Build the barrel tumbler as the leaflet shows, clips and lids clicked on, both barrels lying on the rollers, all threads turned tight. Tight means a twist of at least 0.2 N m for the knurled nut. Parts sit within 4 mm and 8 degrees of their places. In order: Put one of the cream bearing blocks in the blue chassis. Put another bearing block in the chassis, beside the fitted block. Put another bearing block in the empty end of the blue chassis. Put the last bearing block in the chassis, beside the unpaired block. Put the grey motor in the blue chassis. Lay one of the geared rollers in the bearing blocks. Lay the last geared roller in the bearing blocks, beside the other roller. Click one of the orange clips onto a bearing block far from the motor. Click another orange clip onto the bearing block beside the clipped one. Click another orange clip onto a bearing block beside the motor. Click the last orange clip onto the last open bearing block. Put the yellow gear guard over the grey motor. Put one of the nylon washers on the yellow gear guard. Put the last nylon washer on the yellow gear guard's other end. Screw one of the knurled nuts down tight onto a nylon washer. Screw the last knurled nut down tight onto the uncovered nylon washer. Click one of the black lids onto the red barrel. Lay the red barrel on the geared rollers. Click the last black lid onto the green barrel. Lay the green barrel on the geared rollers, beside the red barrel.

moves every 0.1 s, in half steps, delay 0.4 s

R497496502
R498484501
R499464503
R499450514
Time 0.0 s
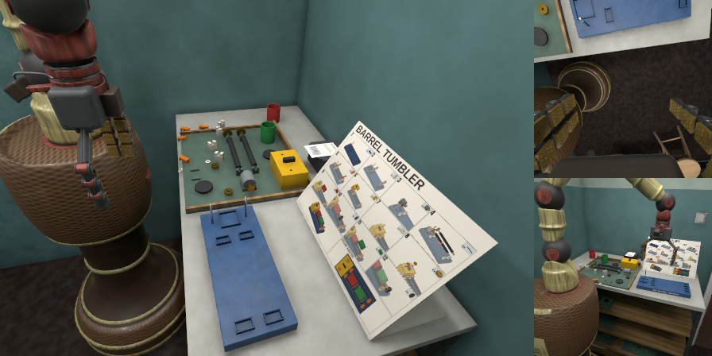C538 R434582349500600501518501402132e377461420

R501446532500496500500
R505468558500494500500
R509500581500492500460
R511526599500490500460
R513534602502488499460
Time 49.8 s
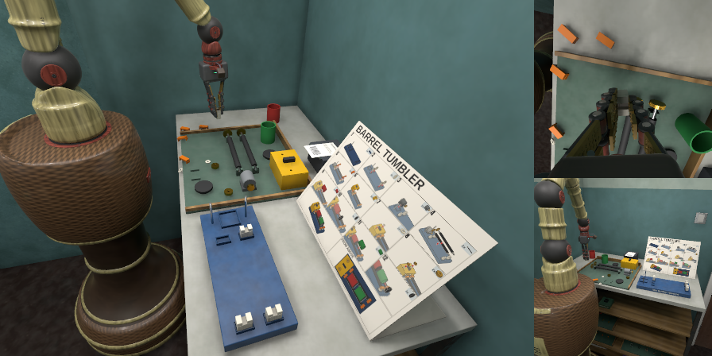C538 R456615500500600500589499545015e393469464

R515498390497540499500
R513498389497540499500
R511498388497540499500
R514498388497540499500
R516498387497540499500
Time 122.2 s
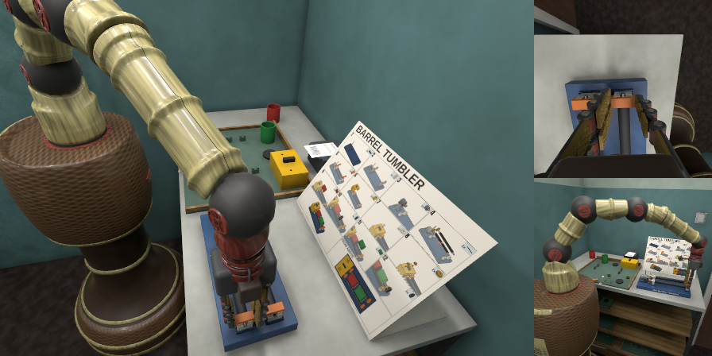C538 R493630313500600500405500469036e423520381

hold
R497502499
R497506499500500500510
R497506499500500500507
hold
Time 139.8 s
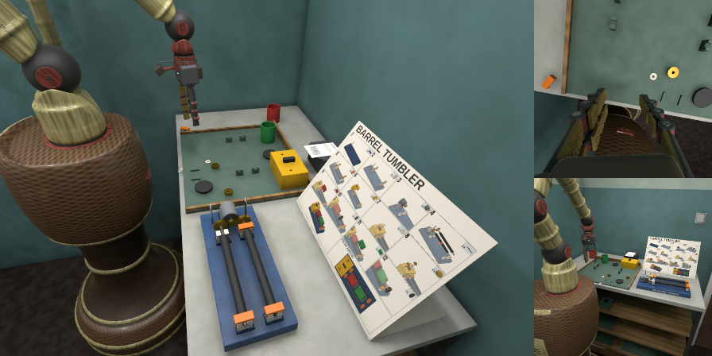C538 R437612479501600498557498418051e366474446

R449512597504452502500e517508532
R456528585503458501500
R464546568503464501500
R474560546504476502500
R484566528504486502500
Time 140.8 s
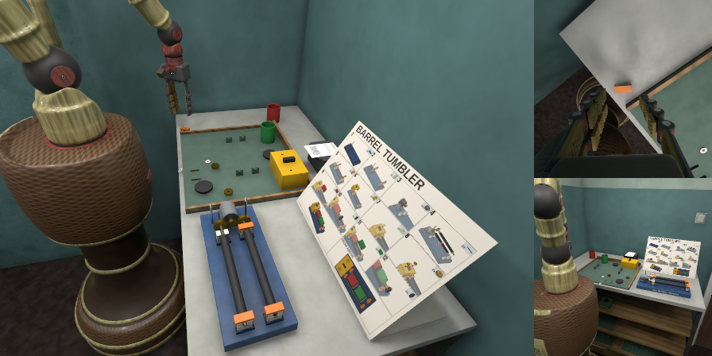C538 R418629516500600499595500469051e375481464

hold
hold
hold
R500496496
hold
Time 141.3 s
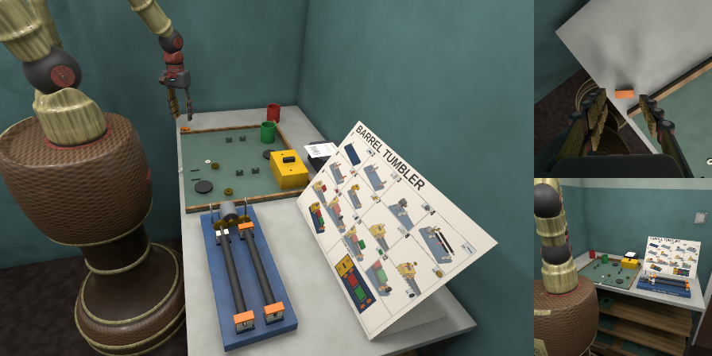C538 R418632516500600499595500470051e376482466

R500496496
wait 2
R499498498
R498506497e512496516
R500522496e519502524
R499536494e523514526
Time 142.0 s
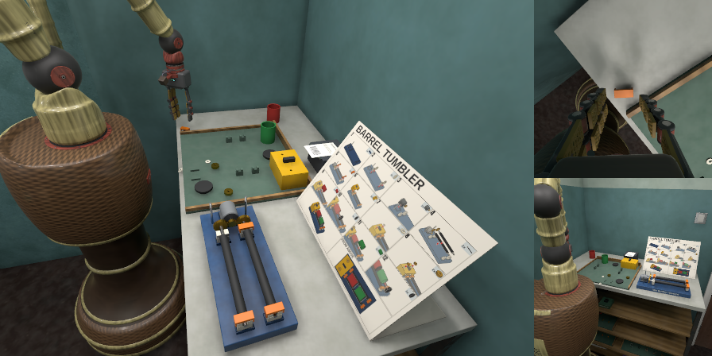C538 R419632516500600500595500470051e376482466

R499546494
R500540496
R500530496
R498518497
hold
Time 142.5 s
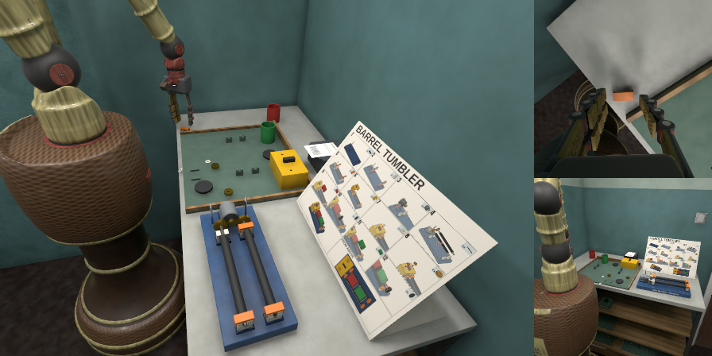C538 R419640516500600499595500469051e381484471

hold
hold
R498498497502500499475
hold
R498496497500500500500
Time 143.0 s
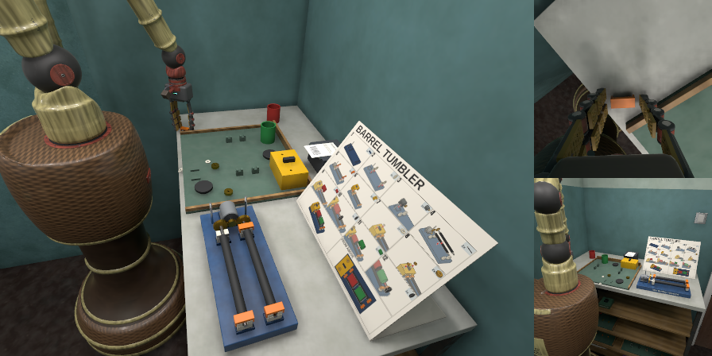C538 R419645515500600499595500469051e383487473

R499496498
hold
hold
hold
hold
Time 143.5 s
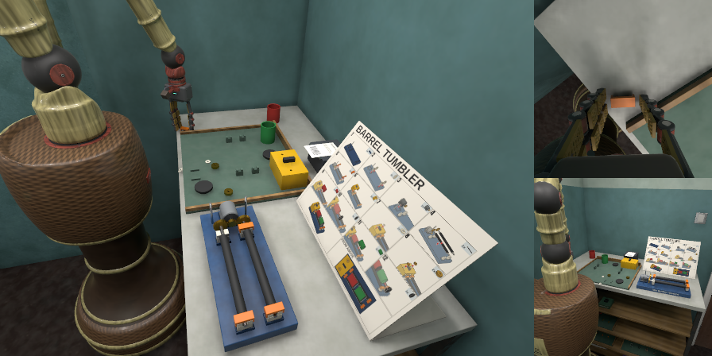C538 R419645515500600500595500470048e383487473

hold
hold
hold
hold
R499474498
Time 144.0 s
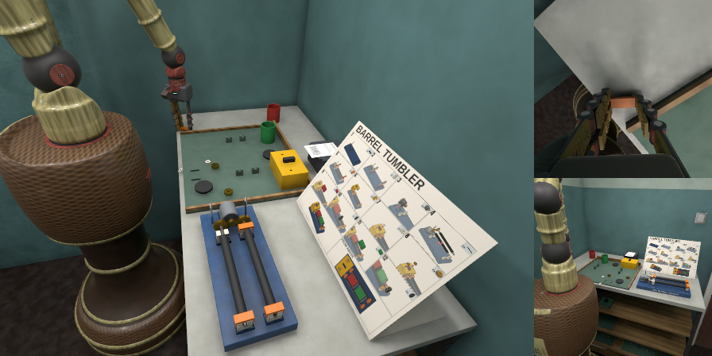C538 R419645515500600500595500470036e383487473

R498450497
R500420496
R501404490
R509400473498496501500
R518410449498494501500
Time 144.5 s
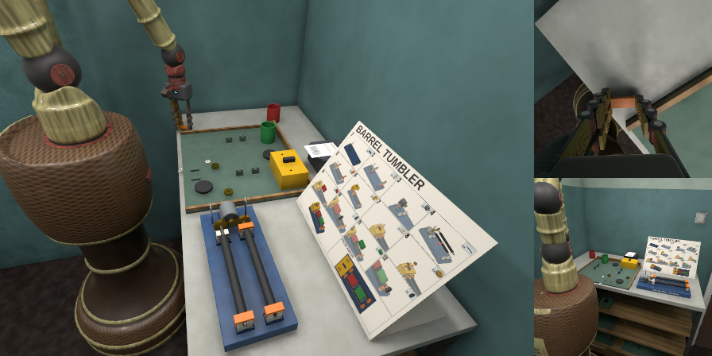C538 R419640515500600500595500470036e380484470

R529434424498492501500
R535458407497490499500
R537480396497488499500
R541490393497488499500
R541494393496488498500
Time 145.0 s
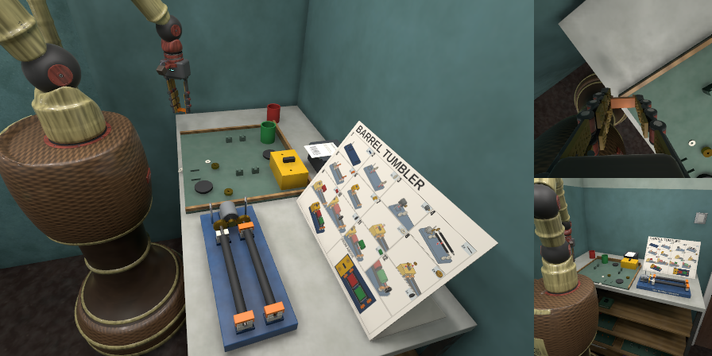C538 R423618506500600501596500473036e370474454

R540496392496488498500
R540494392496488498500
R539494390495488499500
R538494393495488499500
R540494392497488499500
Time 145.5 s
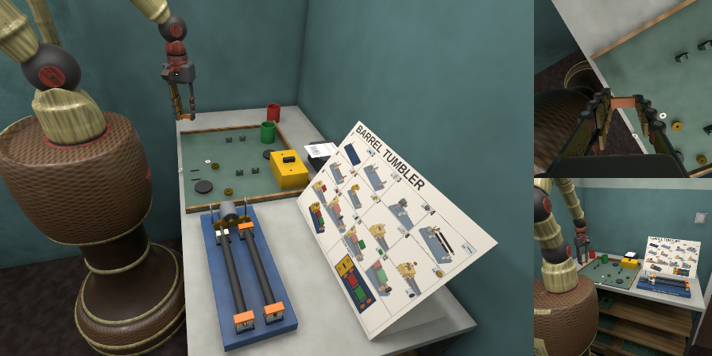C538 R433615479500600501599501484036e366472447

R540494392497488499500
R540494392497486499500
R540494392495486499500
R537494391495488499500
R538494393497488499500
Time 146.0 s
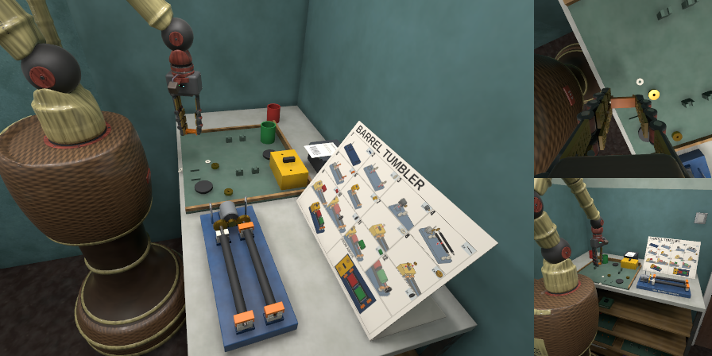C538 R443614452500600502600501495036e369472444

R540496392497488499500
R540496392496488500500
R540494392496488500500
R538494393497488499500
R538494393497488499500
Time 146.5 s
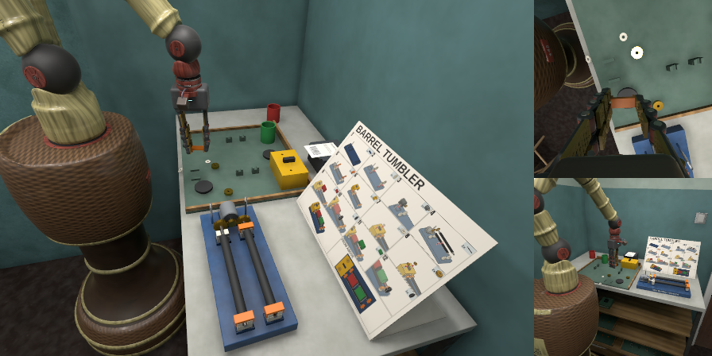C538 R454613425500600502600500507036e379473439

R539494395497488499500
R541494393497488499500
R539496395497488499500
R537498396497488499500
R536508401496488498500
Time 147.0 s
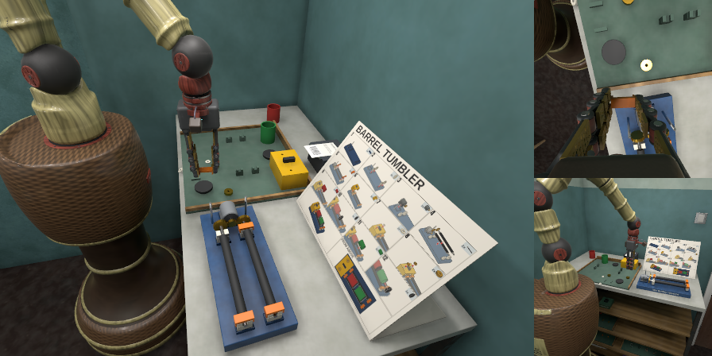C538 R464612397500600501598500518036e391476429

R532522410497488499500
R523542434497492499500
R516556460497496499500
R504556484
R500542496
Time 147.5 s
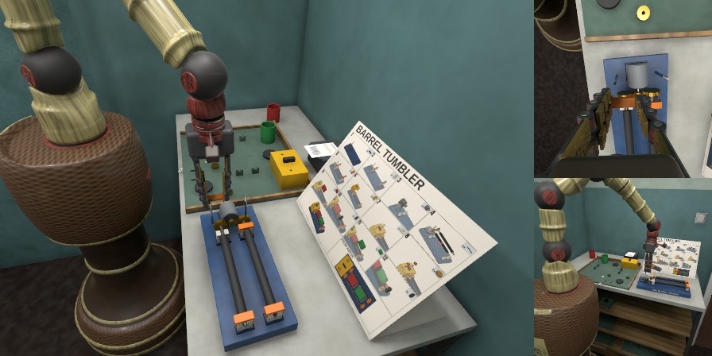C538 R474614371499600501596500528036e403482415

R497522499
R498504501499498498500
R498498501
hold
hold
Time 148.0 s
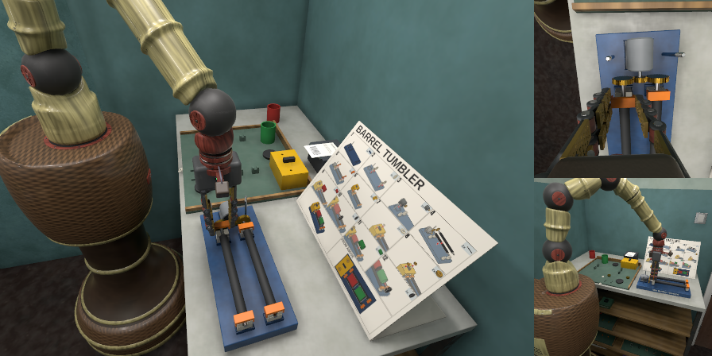C538 R476626365499600500595501530036e409489410

hold
R498496504
R496496505
hold
hold
hold
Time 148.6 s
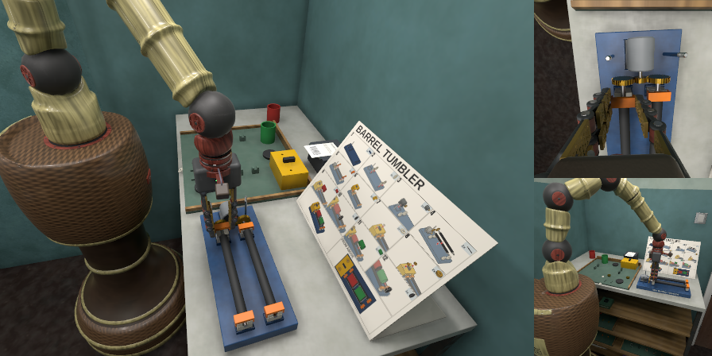C538 R477626365500600500595500531036e409489410

R498504501
R498512501
R498514501
R498512501
R498510501
R497510502
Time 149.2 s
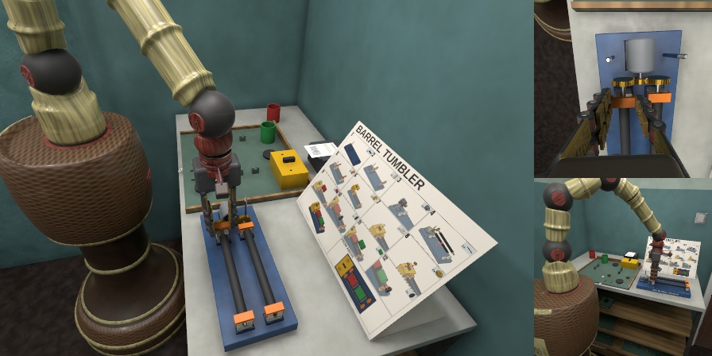C538 R476627365500600500595500531036e410490409

hold
R497504502
hold
hold
R497508502
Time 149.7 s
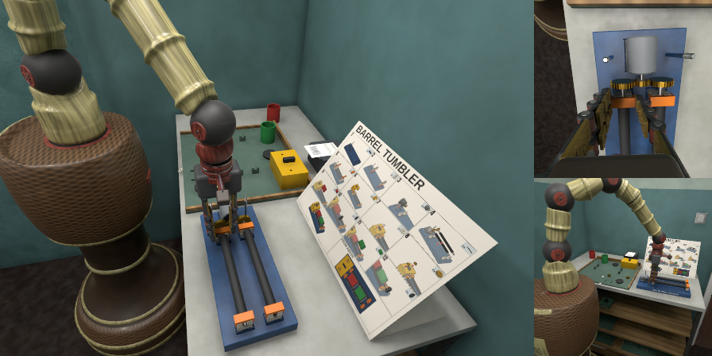C538 R477630365500600500595500531036e411491409

R495512503
R493516504
R493520504
hold
hold
R495508503
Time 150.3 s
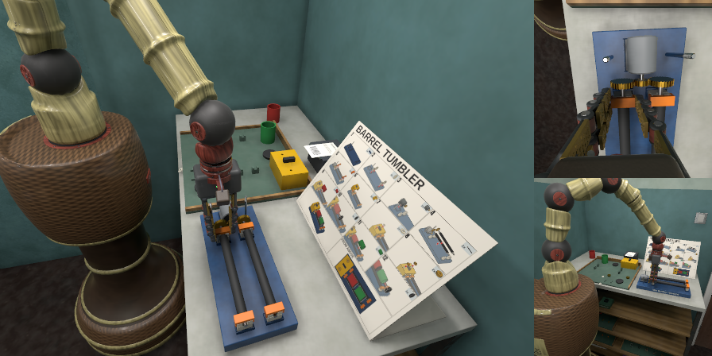C538 R477630365500600499595500531036e411491408

R497498502
R497490502
R497484502
hold
hold
hold
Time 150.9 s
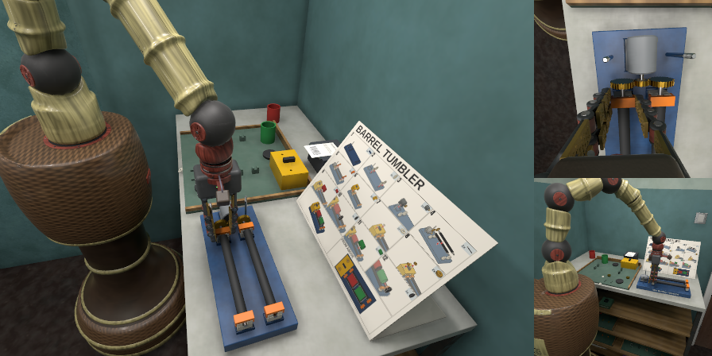C538 R477631365500600500595500531036e411491408

hold
R497502502
R497506502500500500510
R497506502500500500507
hold
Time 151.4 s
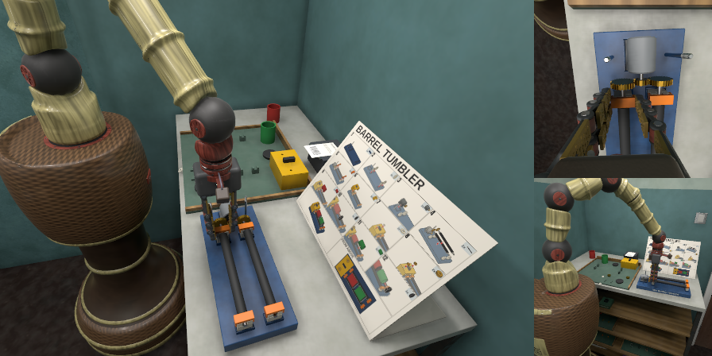C538 R477629365500600500595500531036e411490409

hold
hold
R498496501
hold
hold
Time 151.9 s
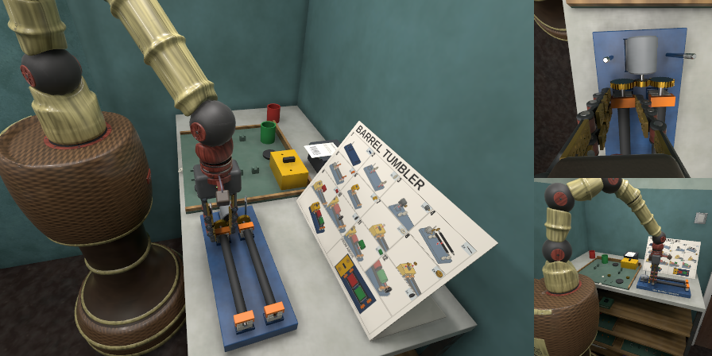C538 R476631365500600500595500531041e411491409

R498476501
R500454504500502500500
R507436515499508498500
R512436532500518500488
R531448556500534500500
R545468578502546499500
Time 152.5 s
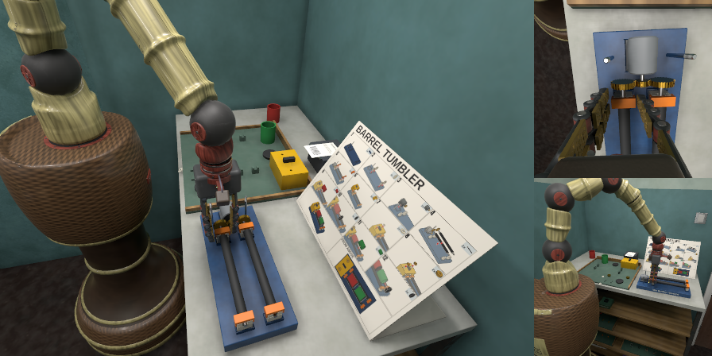C538 R477628365500600500595500530043e410489410

R554482589502552499500
R555484591502554499500
R553486592502554499500
R552484593502556499500
R552486593502556499500
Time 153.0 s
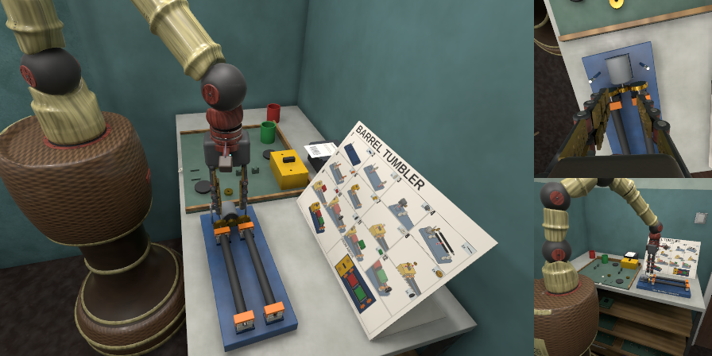C538 R484616378500600499600500503038e409485418

R552486593502556499500
R553486592502554499500
R553486592502554499500
R553488592501556497500
R552486593502556496500
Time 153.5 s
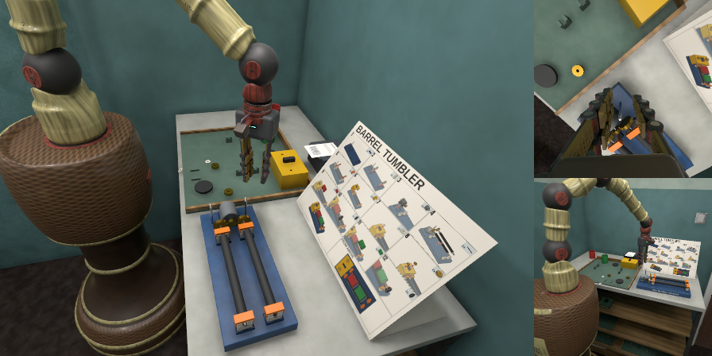C538 R499613402499600499589500455031e416485428

R552486593503554498500
R551488588502554499500
R545498574502546499500
R531512556502534499500
R517522532502520499500
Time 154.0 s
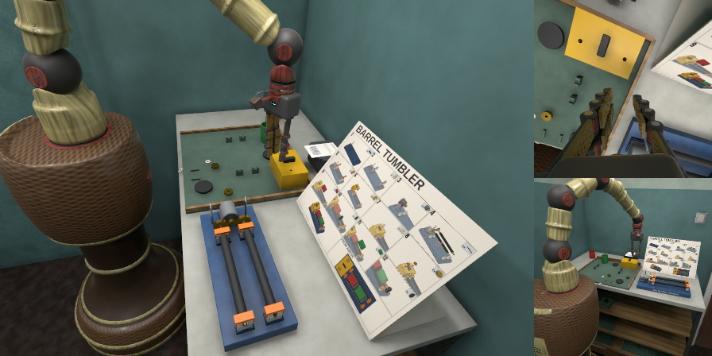C538 R513610426500600499556499417031e424489437

R506524513501510497500
R498514501
hold
hold
R497498499
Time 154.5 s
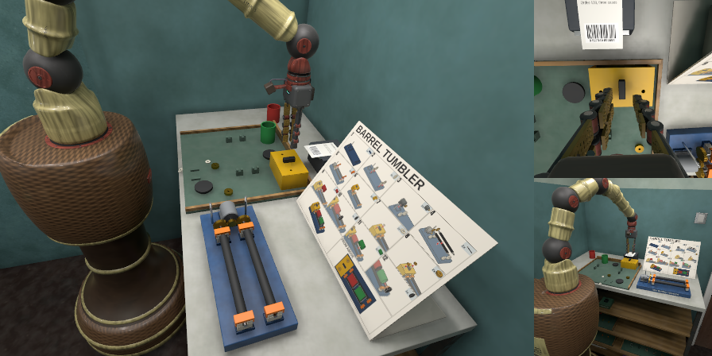C538 R523613441499600499527499404031e430494443

Re504526500
Re503526498
hold
hold
R495516499
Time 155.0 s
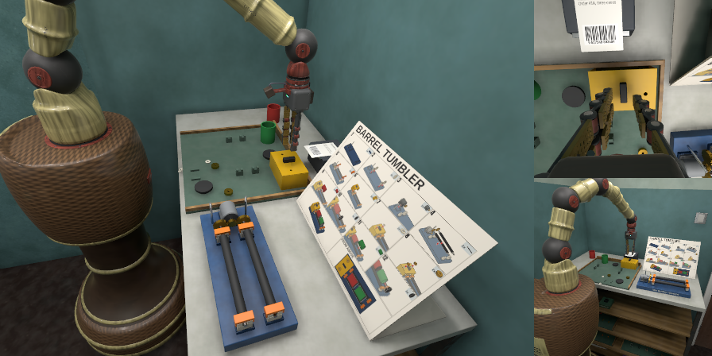C538 R523615441500600499527499404031e430494443

R493534497
R493548497
R496548498
R495540499
R496526500
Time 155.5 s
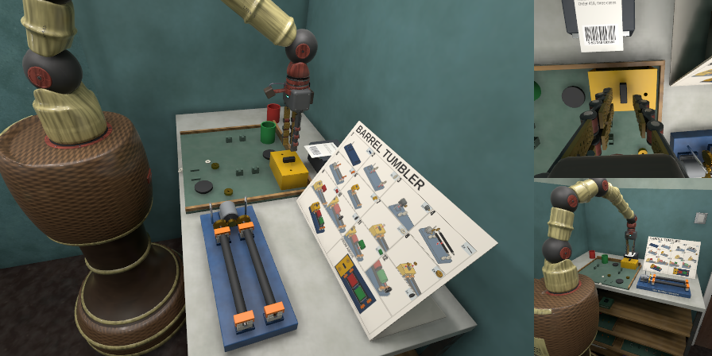C538 R522617441500600499527499404031e431497443

R497510499
R497502499
hold
R497496499500500500469
hold
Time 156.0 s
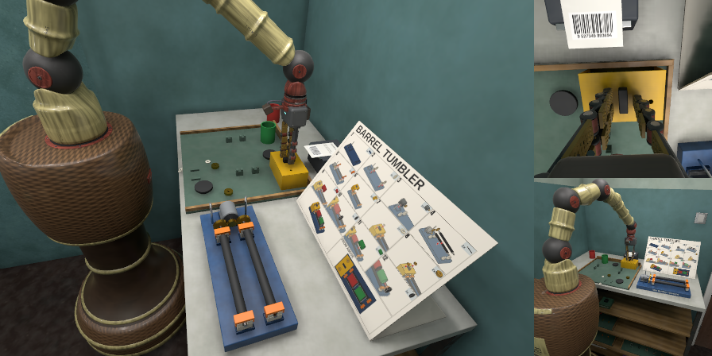C538 R522628441500600499527499404031e433501443

hold
hold
hold
hold
hold
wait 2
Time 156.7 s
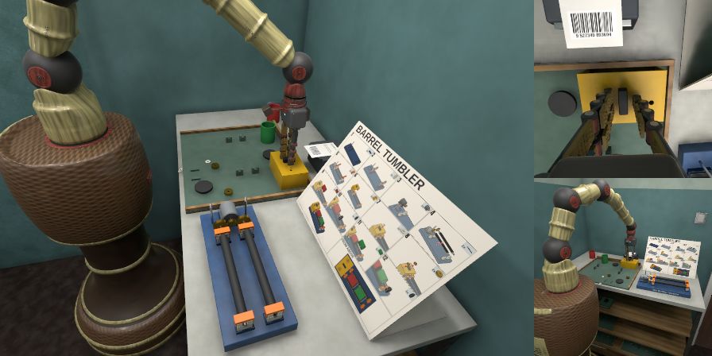C538 R522628441500600499527499404023e433501443

hold
hold
hold
hold
hold
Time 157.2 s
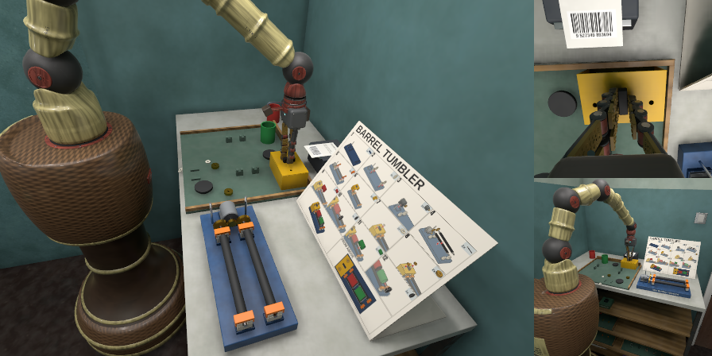C538 R522628441500600499527499404013e433501443

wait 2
R499476498
R498452497500502500500
R494424494502504499500
R486412485500510500500
R472418461500528500500
R453440437501546502500
R441460421501558502500
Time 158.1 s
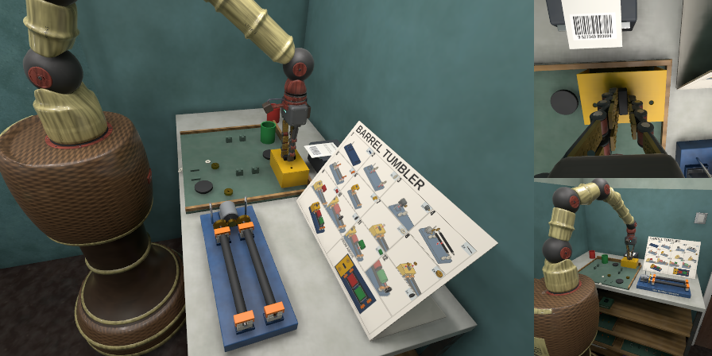C538 R522622440500600499526499403013e430496442

R438468414500562500500
R435472413500564500500
R436472415500566500500
R436470415499566503500
R436472415499564503500
